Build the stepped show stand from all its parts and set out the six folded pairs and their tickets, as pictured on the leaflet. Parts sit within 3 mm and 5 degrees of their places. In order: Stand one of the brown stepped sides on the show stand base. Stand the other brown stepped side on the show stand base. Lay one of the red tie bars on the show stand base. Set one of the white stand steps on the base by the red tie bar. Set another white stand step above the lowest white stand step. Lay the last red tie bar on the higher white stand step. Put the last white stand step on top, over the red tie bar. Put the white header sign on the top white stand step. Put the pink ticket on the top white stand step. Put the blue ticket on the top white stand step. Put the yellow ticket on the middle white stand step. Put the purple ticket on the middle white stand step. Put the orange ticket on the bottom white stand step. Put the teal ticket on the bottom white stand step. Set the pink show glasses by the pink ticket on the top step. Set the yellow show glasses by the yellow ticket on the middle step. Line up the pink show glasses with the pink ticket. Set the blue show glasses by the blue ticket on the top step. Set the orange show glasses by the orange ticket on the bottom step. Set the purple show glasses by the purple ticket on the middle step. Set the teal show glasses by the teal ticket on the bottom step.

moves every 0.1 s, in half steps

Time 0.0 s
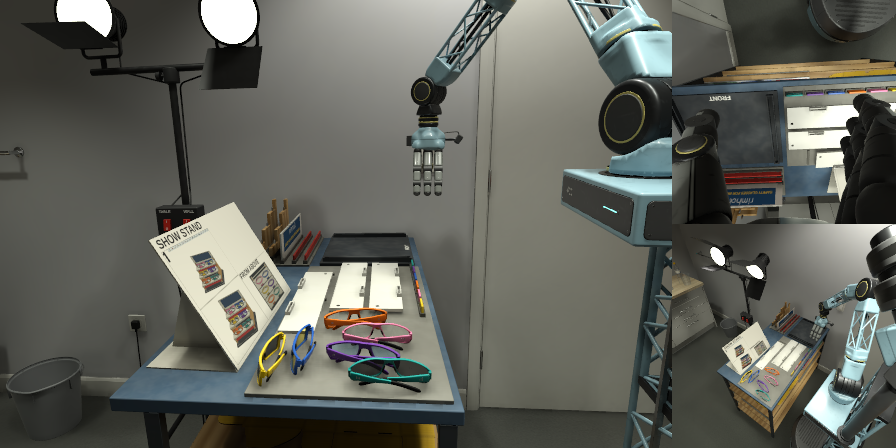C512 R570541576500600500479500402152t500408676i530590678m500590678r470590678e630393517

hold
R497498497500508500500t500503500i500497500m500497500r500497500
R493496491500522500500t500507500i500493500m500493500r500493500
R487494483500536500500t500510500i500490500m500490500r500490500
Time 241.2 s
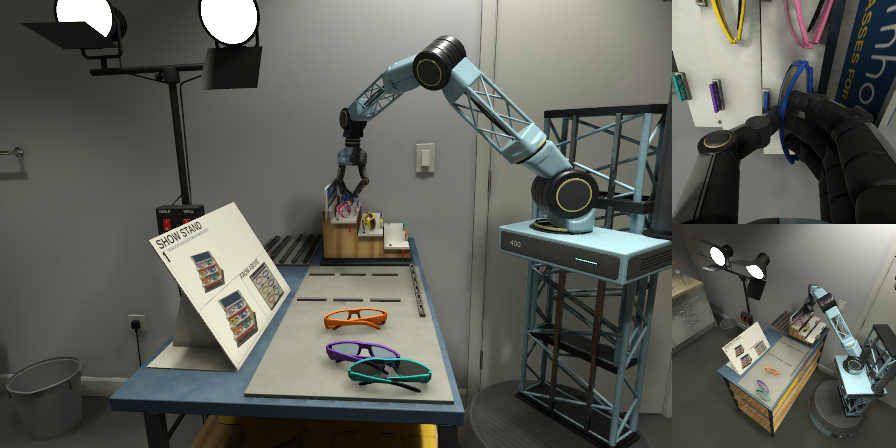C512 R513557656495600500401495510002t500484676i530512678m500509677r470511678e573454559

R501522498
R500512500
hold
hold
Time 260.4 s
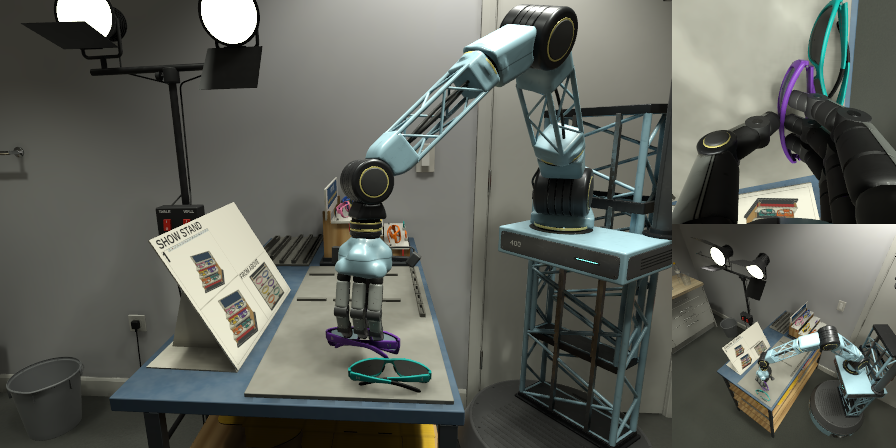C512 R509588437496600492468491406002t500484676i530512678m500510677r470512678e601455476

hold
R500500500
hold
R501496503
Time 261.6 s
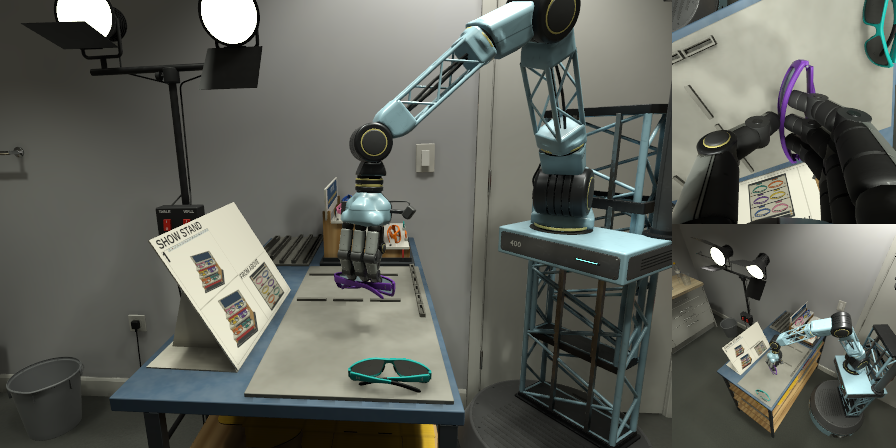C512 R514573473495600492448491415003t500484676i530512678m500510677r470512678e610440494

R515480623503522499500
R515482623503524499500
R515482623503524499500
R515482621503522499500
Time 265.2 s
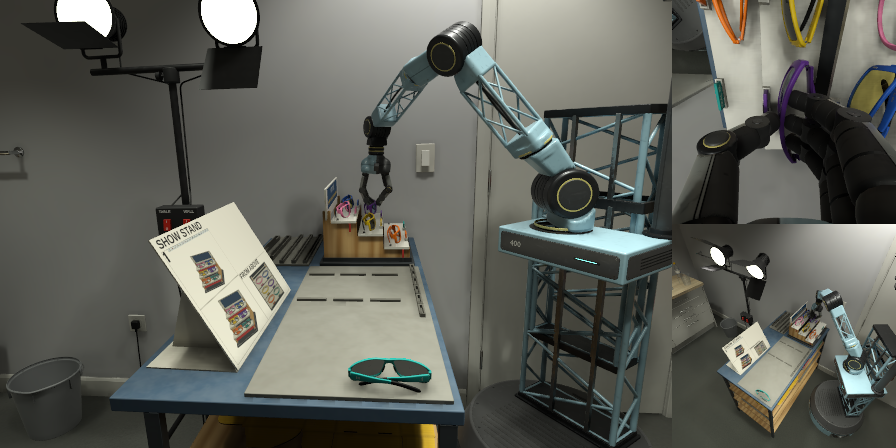C512 R535565653495600502401495512002t500484676i530512678m500510677r470512678e582446557

R496530499
R498524499e487512502
R498520499e487510500
R500510500
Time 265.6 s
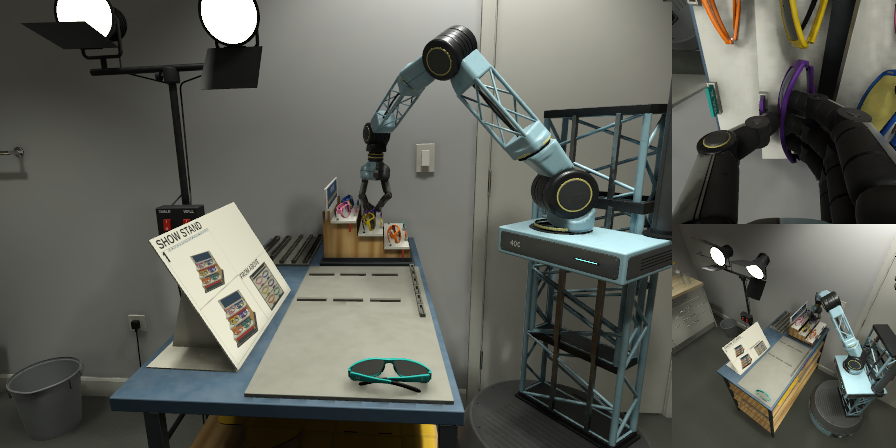C512 R534571653495600502401495512002t500484676i530512678m500510677r470512678e579448557

R500502500
hold
hold
hold
Rt500507498m500499500r500496499
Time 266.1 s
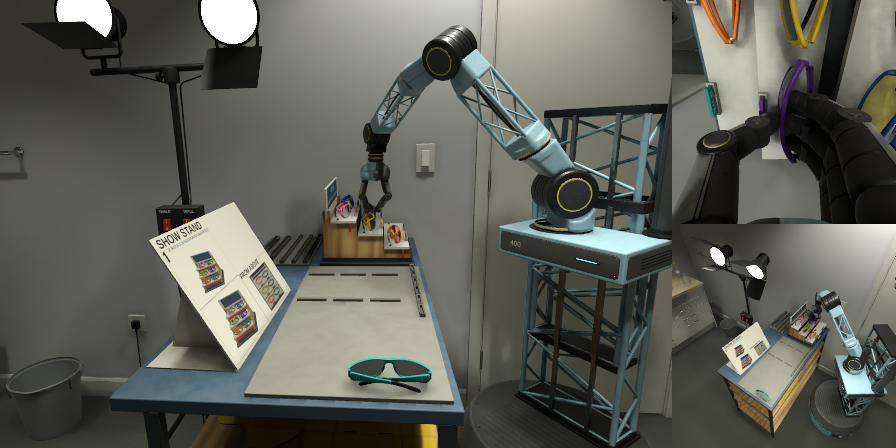C512 R534571653495600502401495512003t500484676i530512678m500510677r470512678e579448557

Rt500502499i500499500r500499500
Rt500499500i500501500m500501500r500501500
hold
Rt500499500i500501500m500501500r500501500
Ri500501500m500502500r500501500
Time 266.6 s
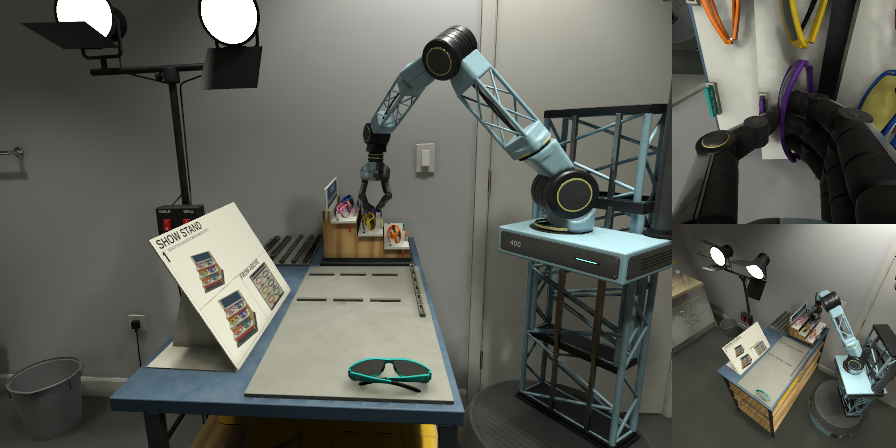C512 R534571653495600502401495512005t500482676i530513679m500511677r470514678e579448557

Rt500498500i500502500r500502500
hold
hold
hold
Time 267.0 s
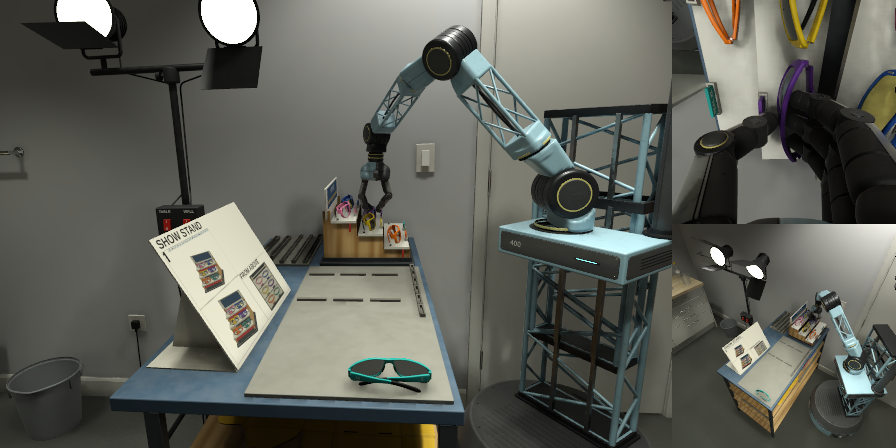C512 R534571653495600502401495512008t500481676i530515679m500512677r470516679e579448557

hold
hold
R502498501t500499500
R502488501
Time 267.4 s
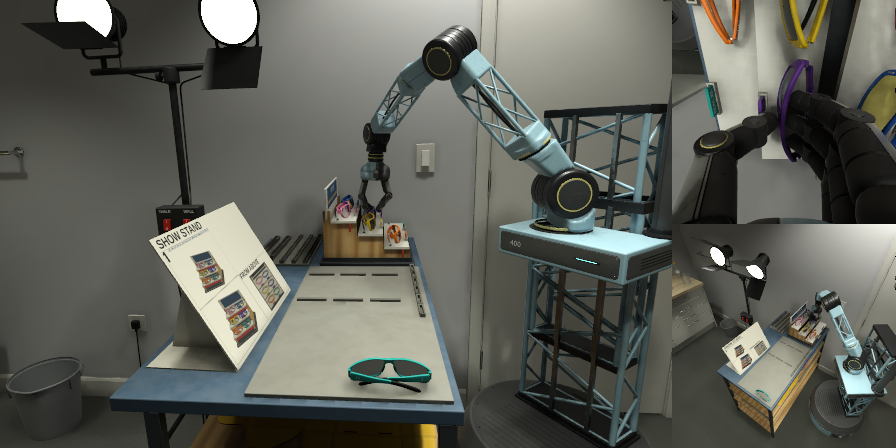C512 R534571653495600502401495512009t500480676i530515679m500512677r470516679e579448557

R500474500t500500499i500501500m500502500
R501460498t500502499i500502499m500503500
R502450494t500502500
R503450475500496500500i500501500m500502501
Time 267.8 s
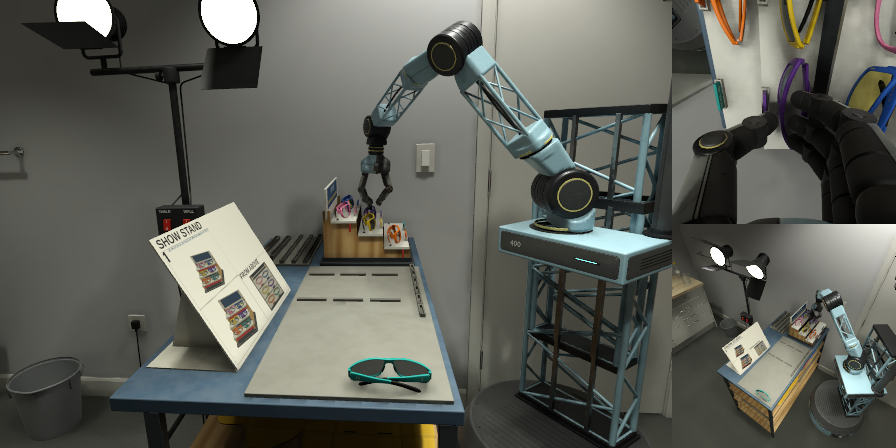C512 R535563652495600502401495512010t500481675i530516678m500515677r470516679e583445556

R497458450500492500500
R495480415500484500500e539470451
R491498390498478499500e547468443
R492508378498476499500e550468446
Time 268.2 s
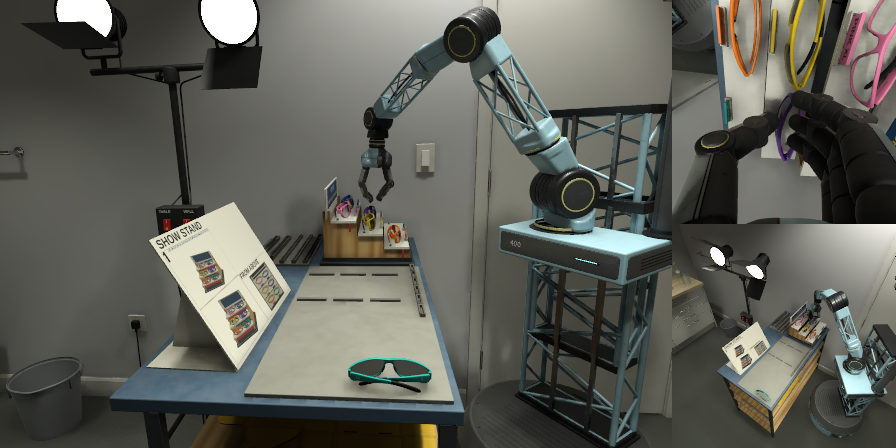C512 R534558635494600501400494500011t500482676i530517678m500516678r470516679e592438546

R492512378500476500500e552470451
R492514378500476500500e550474457
R492514378498476499500e548478462
R491514380498476499500e546480468
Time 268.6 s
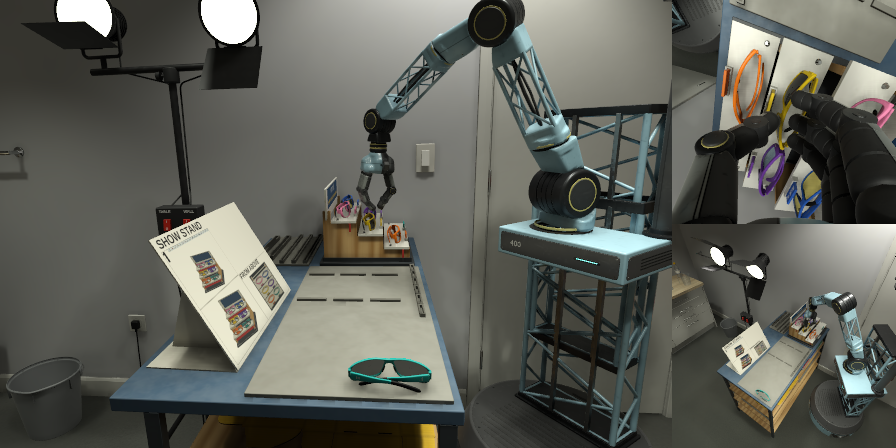C512 R532561608494600500402494482011t500482676i530517678m500516678r470516679e604432536

R491514380498476499500e543482471
R491514380497476501500e540486472
R491516380497476501500
R491516380498478499500
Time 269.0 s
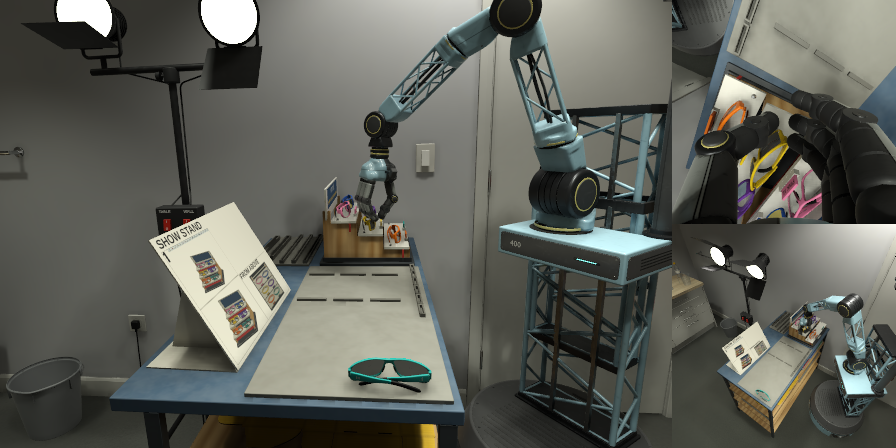C512 R530564582493600498407493464011t500482676i530517678m500516678r470516679e613429529

R491514380500478500500
R492514378499476502500
R493514380497476501500
R493516380498476499500
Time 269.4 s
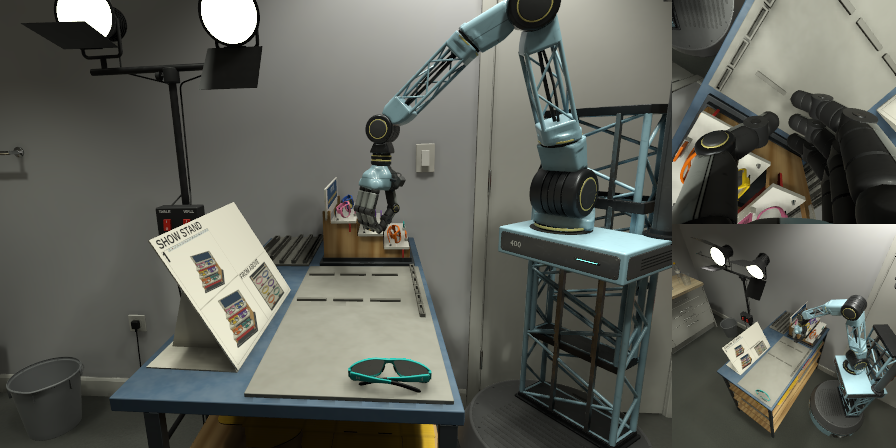C512 R528567555493600498414493449011t500482676i530517678m500516678r470516679e618428524

R491516380498476499500
R491514380497476501500e502506465
R491514380497476501500
R492516378498476499500
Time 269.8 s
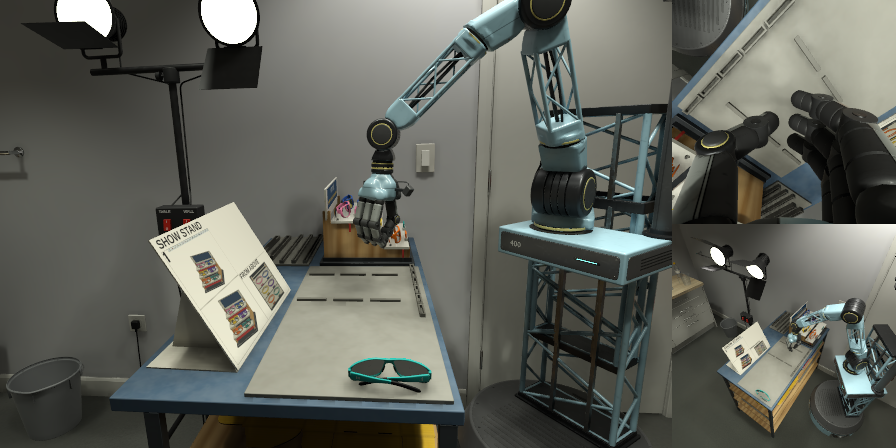C512 R526571528494600496425493434011t500482676i530517678m500516678r470516679e619429517

R491514380498476499500
R490514381497476501500
R491516380497476501500
R491514380497476501500
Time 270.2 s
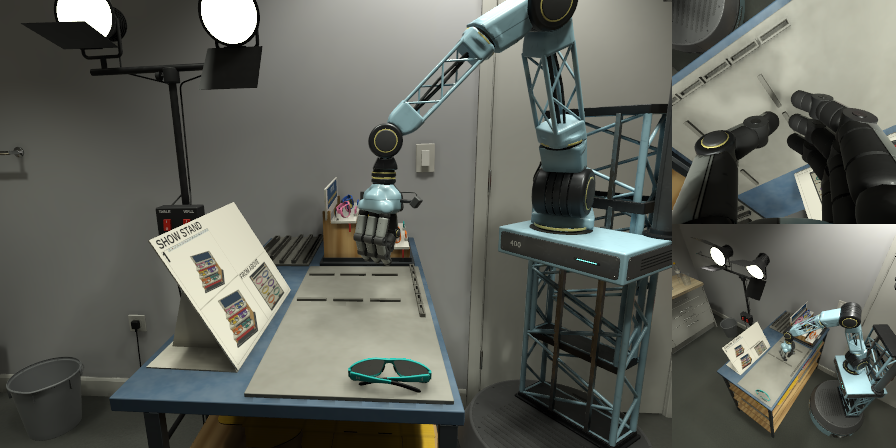C512 R524574501495600495439493421011t500482676i530517678m500516678r470516679e617432508

R491516380497476501500e488520451
R491514380497476501500
R491516380498476499500
R491516380498476499500
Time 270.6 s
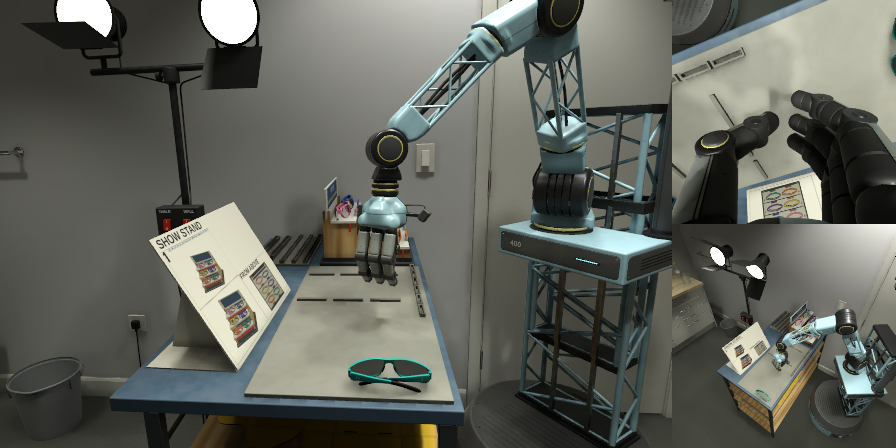C512 R523577475496600494454493411011t500482676i530517678m500516678r470516679e614437497

R489516379497476501500
R491514380497476501500e485532448
R490516381497478501500
R490518381497478501500
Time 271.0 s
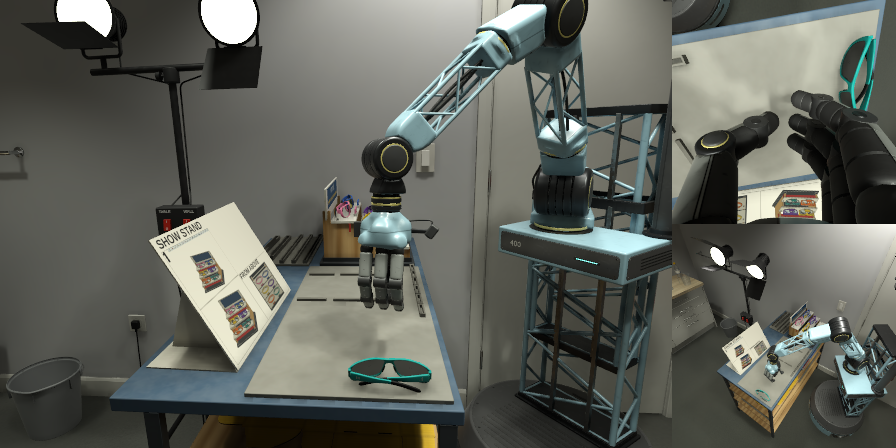C512 R521581448498600492471492405011t500482676i530517678m500516678r470516679e610444485

R492520388497478501500
R492520405497482501500
R493520425497486501500
R495524445497490501500
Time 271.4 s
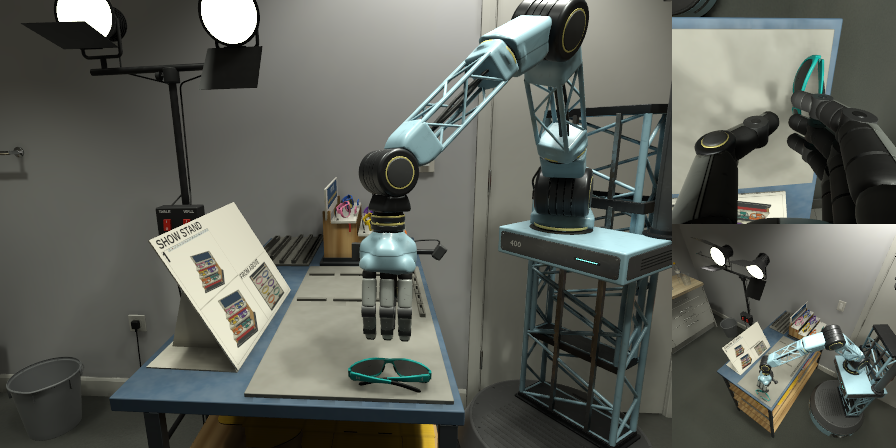C512 R519585426498600492485492402011t500482676i530517678m500516678r470516679e606453476

R497526461498492499500
R499516480
hold
R499498502499500502500
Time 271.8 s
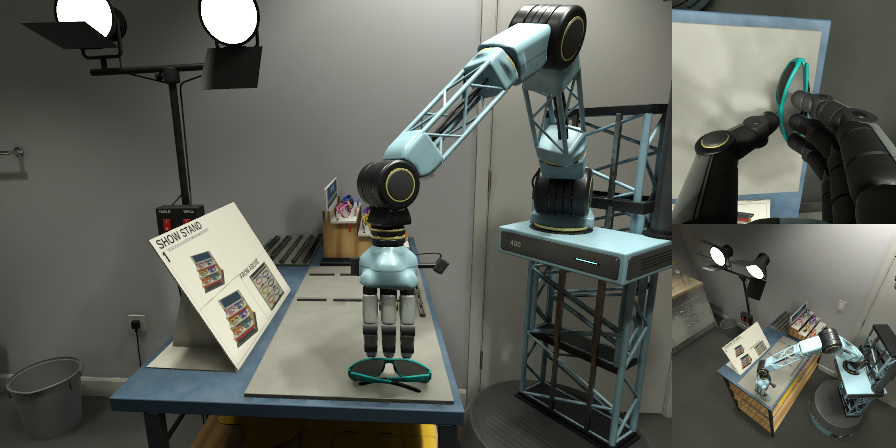C512 R519589421499600491488491401011t500482676i530517678m500516678r470516679e604456473

hold
R500504500e505502493
R501514503
R502528501
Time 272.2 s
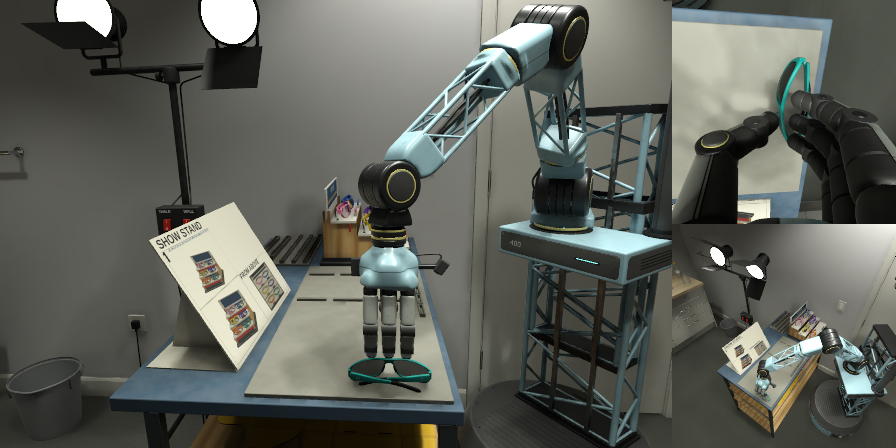C512 R519590421499600491488491401011t500482676i530517678m500516678r470516679e604456472

R500534500
R500530500
R500516500
hold
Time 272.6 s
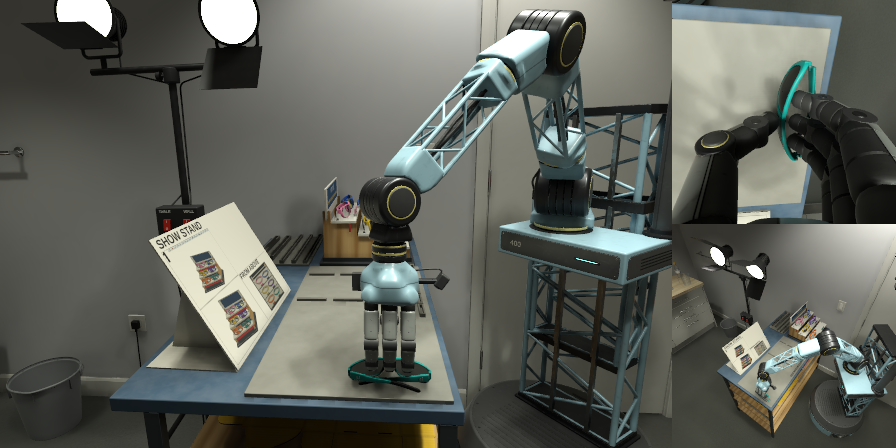C512 R519596421499600491488491401011t500482676i530517678m500516678r470516679e602459470

R500500500
Rt500502500i500497500m500498500r500497500
Rt500505500i500494500m500494500r500494500
Rt500505500
Rt500500499i500499500m500494500r500499500
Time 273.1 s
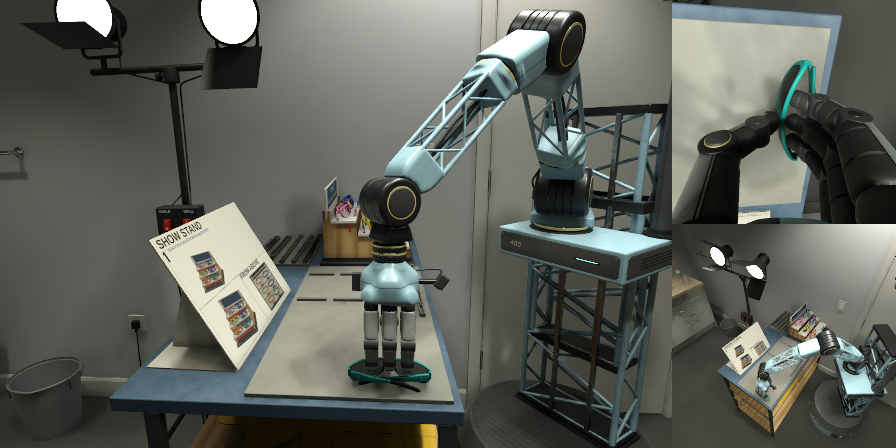C512 R519596421498600491488491401004t500483677i530514679m500511678r470513679e602459471

Rt500503499i500497499m500499500r500497499
Rt500506498i500496498m500499499r500496498
Rt500509497i500495498m500498498r500494498
Rt500510496i500495498m500497498
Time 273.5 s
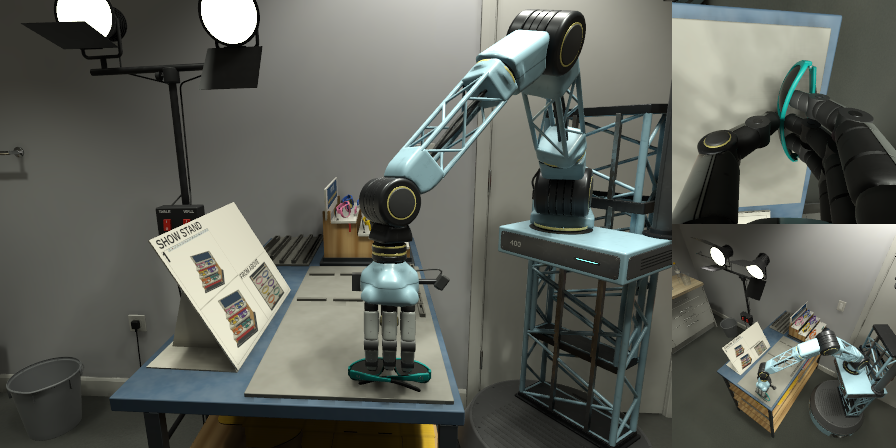C512 R519596421498600491488491401002t500484676i530513679m500509678r470512679e602459471

R500496500i500495498r500494498
R500482500
R499466502
R499458502
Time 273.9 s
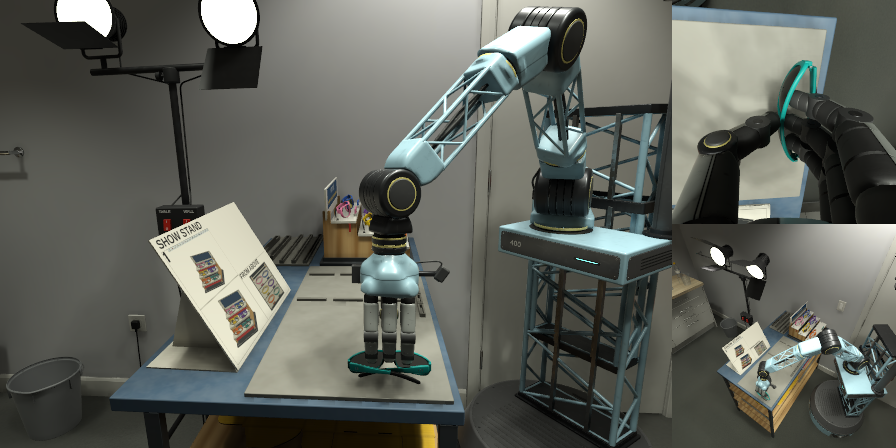C512 R519591421498600491488491401002t500484676i530513678m500509677r470512679e603457472

R500462500
R500478500
hold
R500500500
hold
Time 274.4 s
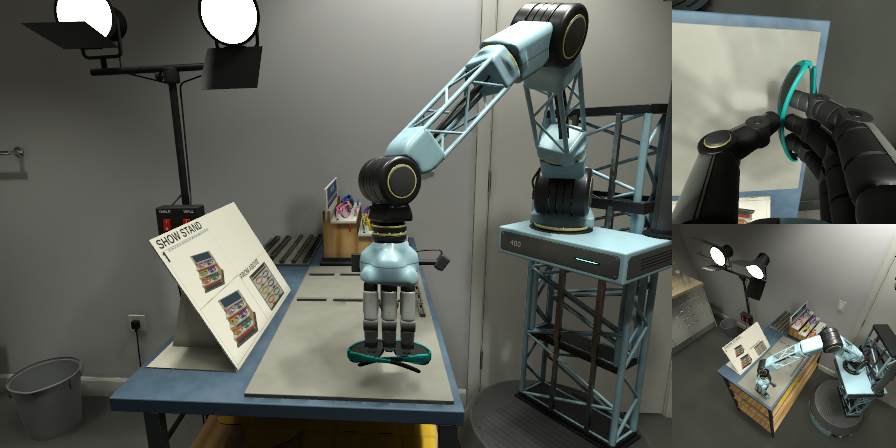C512 R519587421498600491488491401002t500484676i530513678m500509677r470512679e605455473

R501496503
R503480516500502500500
R506462536500504500500
R511452568500512500500e531458537
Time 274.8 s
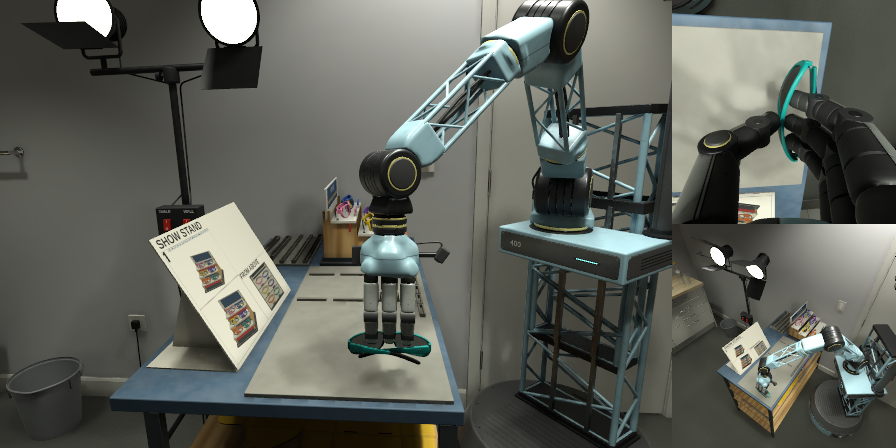C512 R519583425498600491487491401002t500484676i530513678m500509677r470512679e607452476

R517456598500518500500
R520466614501520498500
R520476620503522499500
R520484620503524499500
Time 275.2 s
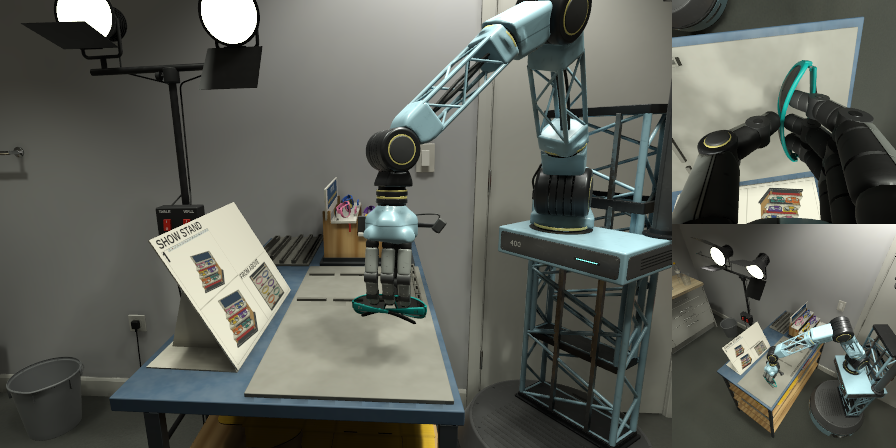C512 R523576448497600492472491404002t500484676i530513678m500509677r470512679e614441489

R522486621503526499500
R520488625503526499500e529468549
R521490623503524499500e527470548
R522490621503524499500e524472549
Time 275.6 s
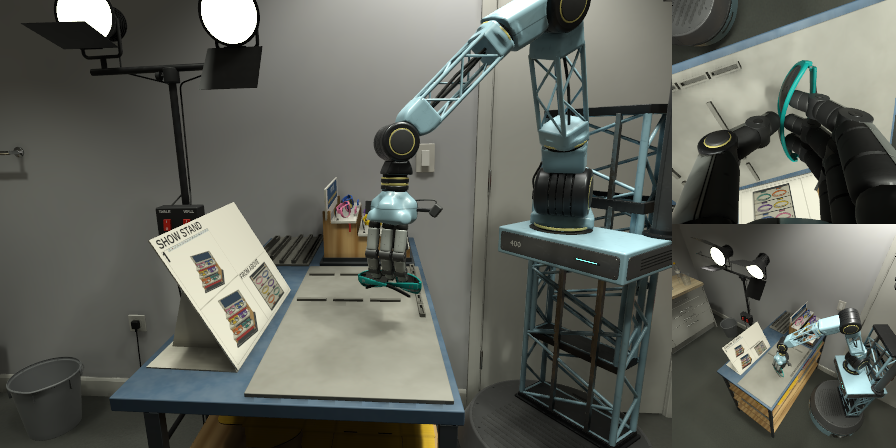C512 R528573475496600493455492411002t500484676i530513678m500509677r470512679e620433501

R521488623503524499500e524474551
R521490623503524499500e524478551
R522490621503524499500e523480549
R519490622503524499500e521482548
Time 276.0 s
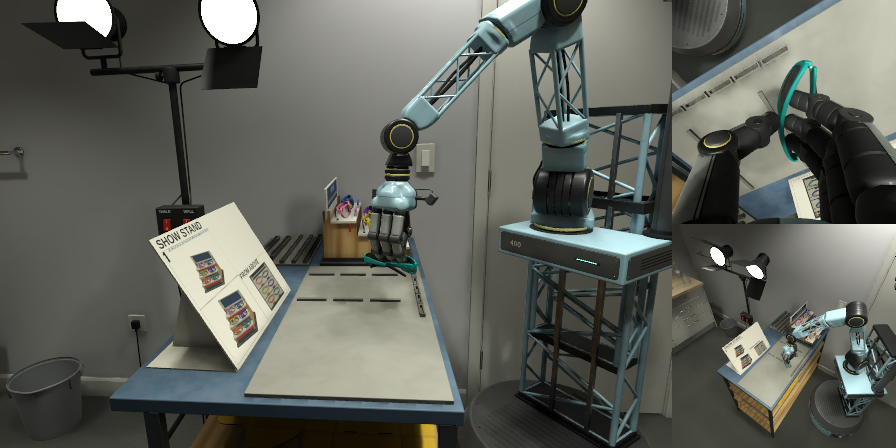C512 R533571502495600494439492421002t500484676i530513678m500509677r470512679e625428513

R519488622503524499500e520484545
R521488623503524499500e518486543
R522490621503526499500
R521490623503526499500
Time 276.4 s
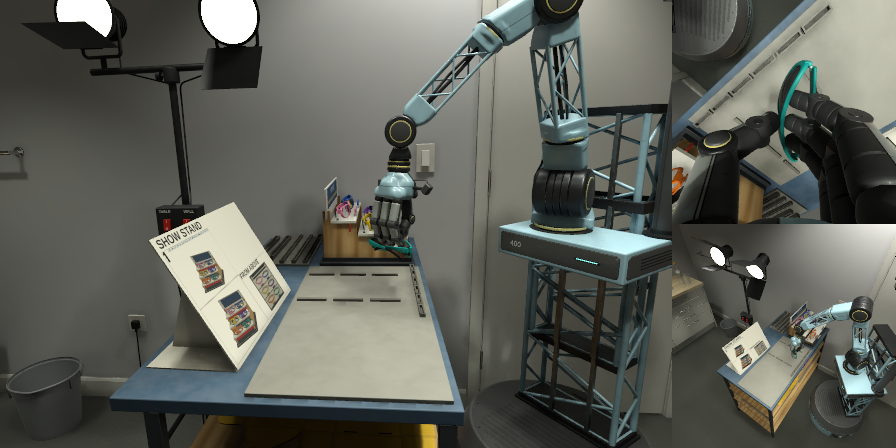C512 R537569529494600495425493434002t500484676i530513678m500509677r470512679e629425523

R519490622502524501500
R519490622503524499500m500499500
R519490622503524499500
R519490622503524499500
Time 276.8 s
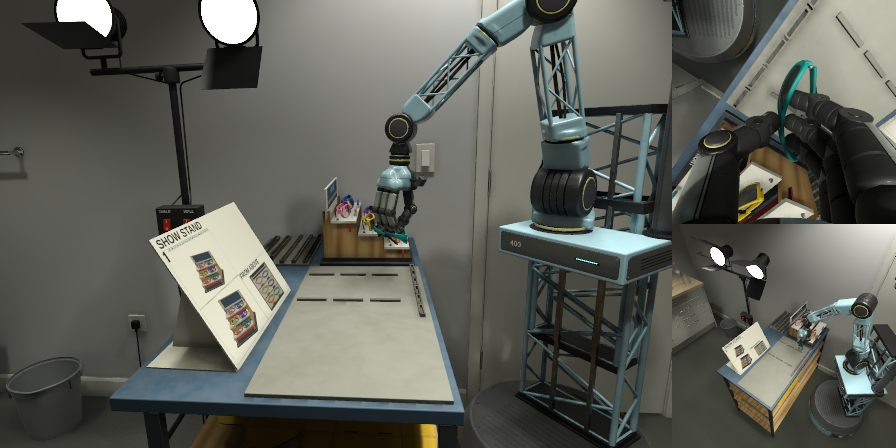C512 R542567556494600497414493449002t500484676i530513678m500510678r470512679e631423532

R521490623503524499500
R519490622503524499500e481504510
R519490622503524499500e474506507
R519490622503526499500e467508509
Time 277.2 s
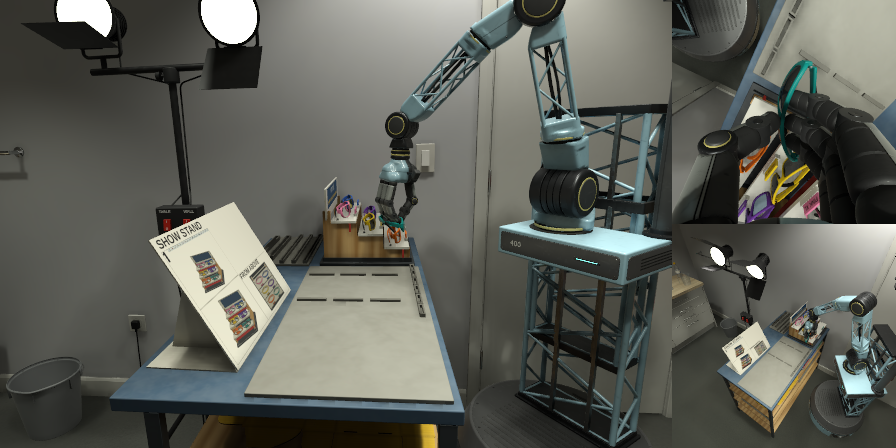C512 R546564583494600498406493466002t500484676i530513678m500510678r470512679e627424535

R521490623503526499500e460510511
R519490622503524499500e453514513
R519490622503524499500e447516517
R519492622500524500500e440520523
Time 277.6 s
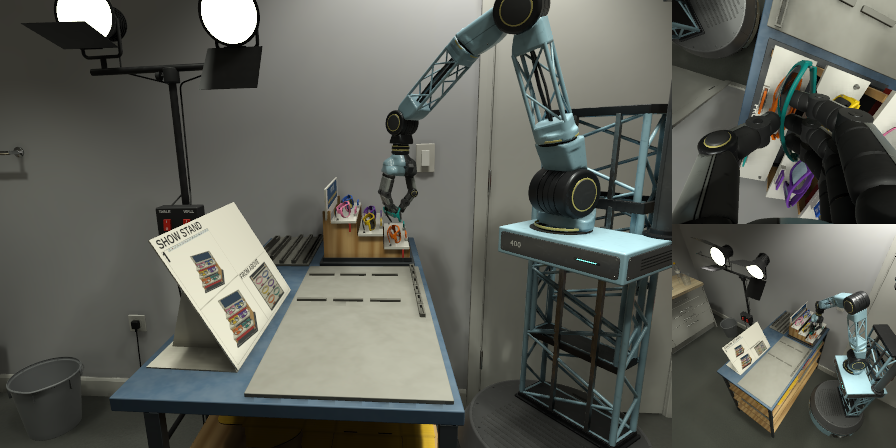C512 R551562610494600500401494484002t500484676i530513678m500510678r470512679e617427539

R519496622500524500500e434524529
R521504618503524499500
R520514614503522499500
R518528602503518499500
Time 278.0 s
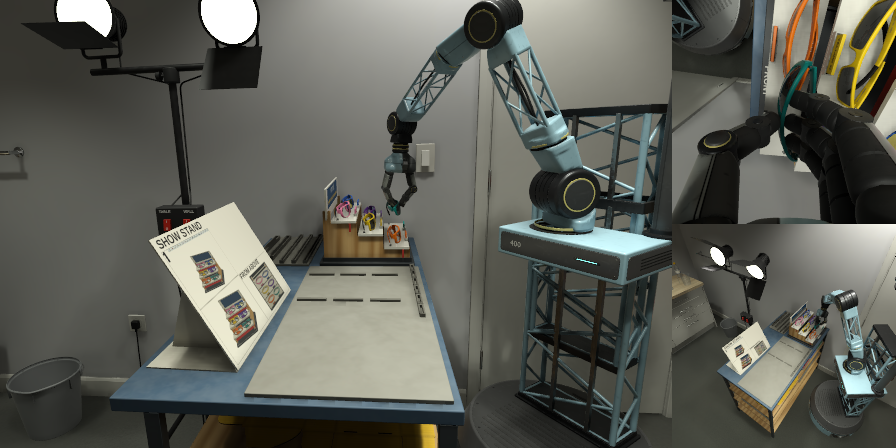C512 R555563636495600501400495502002t500484676i530513678m500510678r470512679e602433547

R517538587502514501500
R510544559502510501500
R507540534502506501500
R502526511
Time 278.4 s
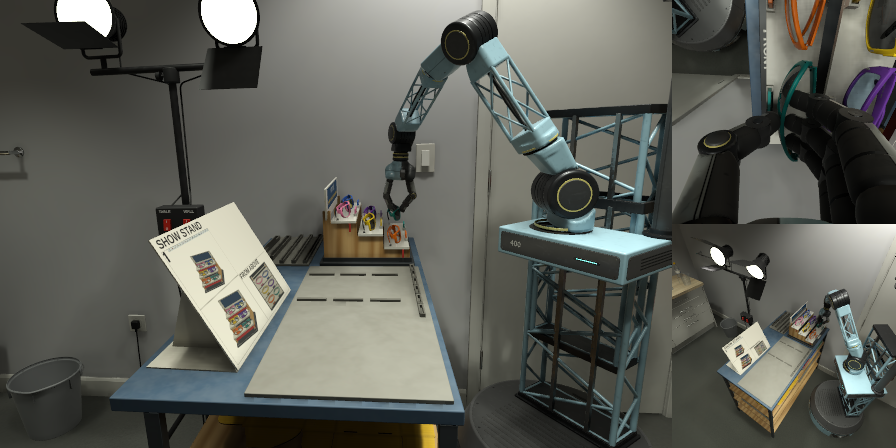C512 R557572650495600501401495510002t500484676i530513678m500510678r470512679e591440557

hold
hold
hold
R500500500
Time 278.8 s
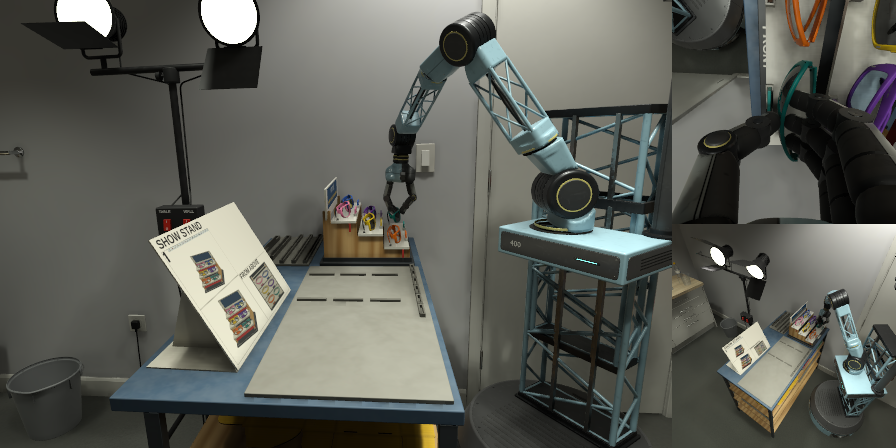C512 R558573651495600502401495510002t500484676i530513678m500510678r470512679e591440557

Re493504495
hold
hold
R497512501
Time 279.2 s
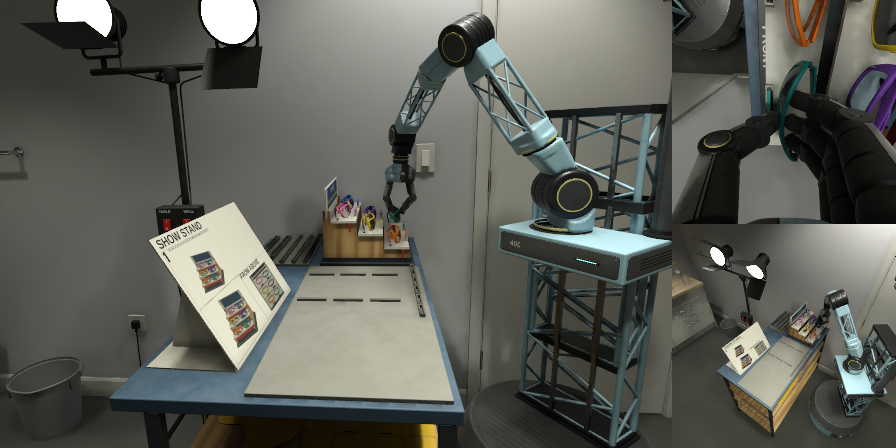C512 R558573651495600502401495510002t500484676i530513678m500510678r470512679e590441557

R494528500
R492534499498500499500
R496528501e475518506
R497524501e476516502
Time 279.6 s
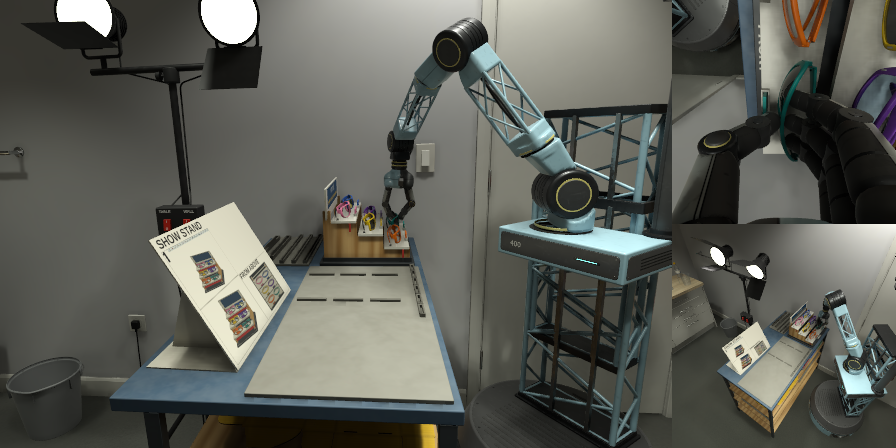C512 R556579651495600501401495510002t500484676i530513678m500510678r470512679e586444559

R498520499e486510503
R500512500e494504504
Re499500502
hold
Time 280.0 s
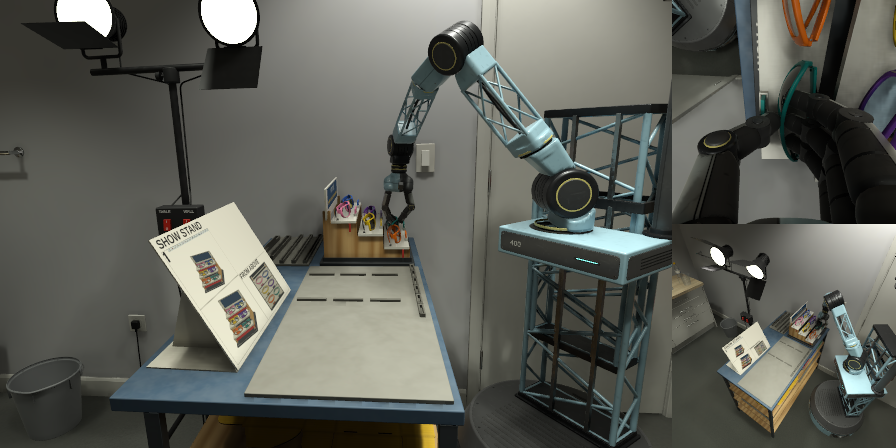C512 R556582651495600501401495510002t500484676i530513678m500510678r470512679e584445559

hold
Rt500505499i500498500r500497499
Rt500501500i500499500m500499500r500499500
Rt500499500i500501500m500501500r500501500
hold
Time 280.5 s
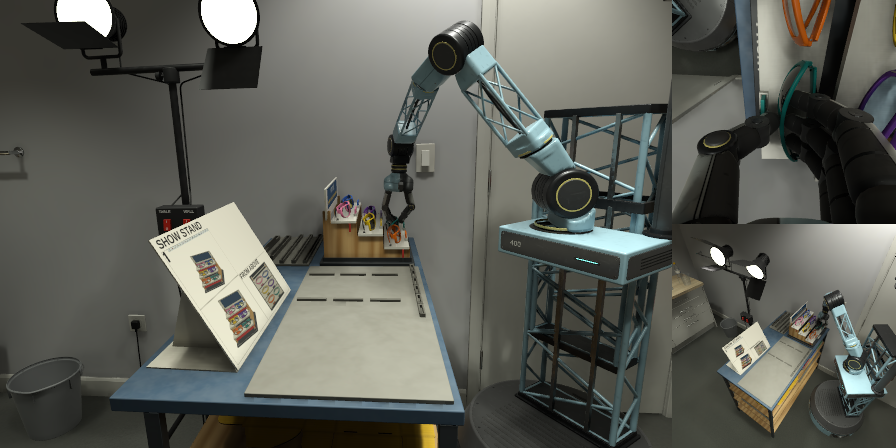C512 R556582651495600501401495510004t500483677i530514679m500510678r470513679e584445559

Rt500499500i500501500m500502500r500501500
Rt500499500i500502500m500502500r500502500
Rt500497500i500503500m500503500r500503500
hold
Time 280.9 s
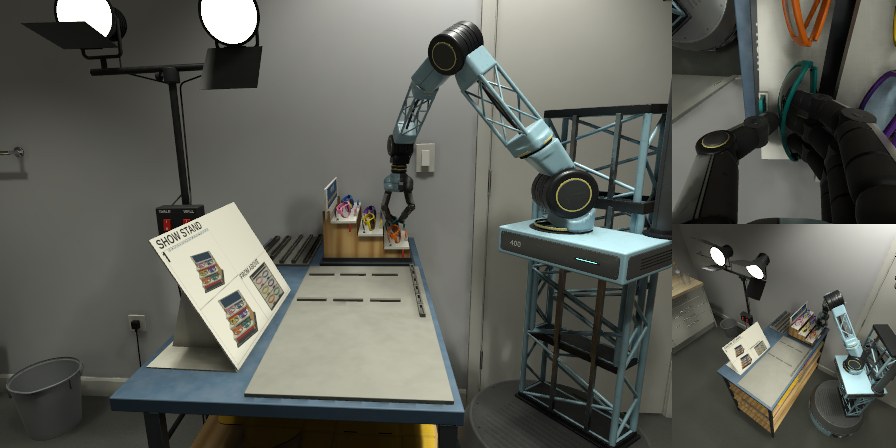C512 R556582651495600501401495510008t500481676i530517679m500513678r470516679e584445559

Ri500501500r500501500
Rt500498500
hold
Rt500498500
R502494501
R502482501t500498500
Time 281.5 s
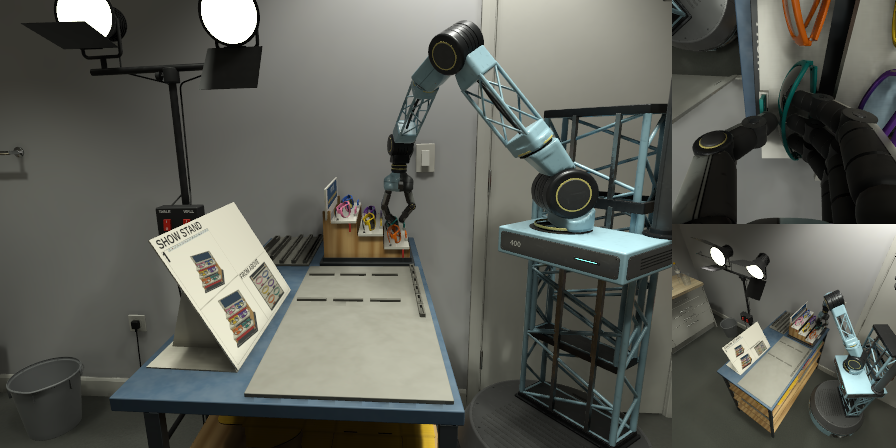C512 R556581651495600501401495510010t500480676i530517679m500513678r470516679e584445559

R501470498t500499500m500501500r500501500
R501462498t500502500i500499499m500502500r500501499
R501452496t500499500i500503499m500506500r500504499
R502444490t500495500i500507499m500509500r500507499e529478474
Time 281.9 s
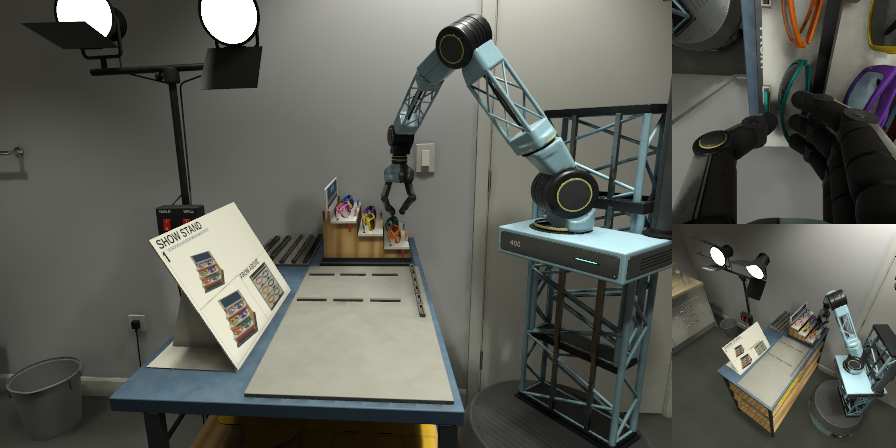C512 R557572650495600501401495510014t500479676i530518678m500517678r470518678e589441557

R500440472t500491500i500510500m500511500r500510500e535474462
R494438447t500489500i500511500m500512500r500511500e548466450
R491446431t500488500i500511500m500512500r500511500e556464446
R492462423t500488500i500511500m500512500r500511500e555468448
